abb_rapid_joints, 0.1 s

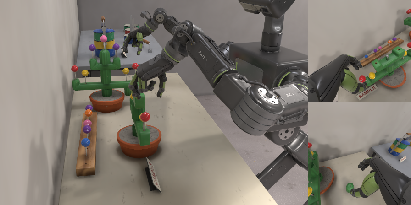R joints 141 109 -100 97 68 -88 47, 337 -643 225, 34 22 -91, 54 -84 0, 70, tips 15 4 124, 24 89 126, 6 89 125, -10 40 66, -21 39 60. L joints 98 29 -67 108 74 -90 67, 465 23 266, -2 -17 -99, -97 23 -2, 49, tips 15 -15 124, 24 -79 125, 7 -79 126, -10 -40 66, -21 -39 60. Torso joints 285. Base. Camera 755 917 640, -30 -87 -40, -95 32 0
T_ROB_R: MoveAbsJ [141.2,109.4,-99.7,97.3,67.7,-87.8,46.6], vmax, fine, tool0;
T_ROB_R: g_MoveTo 69.7;
T_ROB_R: Set_thumb [15.1,4.4,124.5];
T_ROB_R: Set_index [23.6,89.3,125.5];
T_ROB_R: Set_middle [6.0,88.9,125.5];
T_ROB_R: Set_ring [-9.7,39.7,65.9];
T_ROB_R: Set_little [-21.4,38.9,59.6];
T_ROB_L: MoveAbsJ [98.4,29.4,-66.6,108.0,74.2,-89.8,66.6], vmax, fine, tool0;
T_ROB_L: g_MoveTo 48.7;
T_ROB_L: Set_thumb [15.1,-14.9,124.4];
T_ROB_L: Set_index [23.6,-78.6,125.1];
T_ROB_L: Set_middle [6.9,-78.5,125.6];
T_ROB_L: Set_ring [-9.7,-40.1,66.0];
T_ROB_L: Set_little [-21.5,-39.1,59.6];
Set_torso [284.7];
Set_base [0.0,0.0,0.0];

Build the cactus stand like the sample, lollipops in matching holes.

T_ROB_R: MoveAbsJ [141.1,115.3,-105.2,99.0,65.3,-80.7,46.7], vmax, fine, tool0;
T_ROB_R: Set_thumb [15.2,4.5,124.5];
T_ROB_R: Set_index [23.6,89.5,125.5];
T_ROB_R: Set_middle [6.0,89.1,125.5];
T_ROB_R: Set_ring [-9.7,39.7,66.0];
T_ROB_R: Set_little [-21.3,39.1,59.1];
T_ROB_L: g_MoveTo 49.1;
T_ROB_L: Set_thumb [15.2,-14.6,124.5];
T_ROB_L: Set_index [23.5,-78.7,125.1];
T_ROB_L: Set_middle [6.8,-78.7,125.7];
T_ROB_L: Set_ring [-9.7,-40.9,65.9];
T_ROB_L: Set_little [-21.0,-39.2,59.2];
Set_base [-0.1,0.0,0.0];
